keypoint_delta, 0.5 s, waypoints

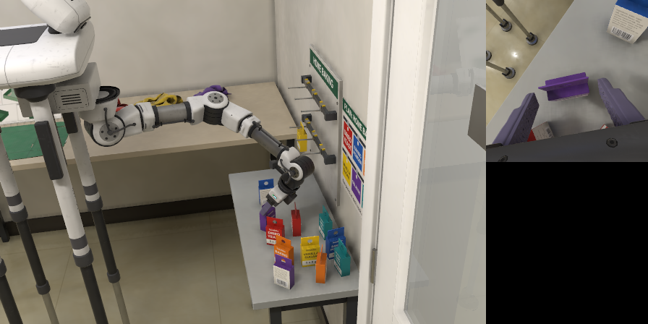R 27 998 1486, -44 83 35, 62 0 78, 74. Base. Camera 1093, -3 48 87, 100 7 0

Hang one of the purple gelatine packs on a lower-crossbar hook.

R490537508500501500499501500
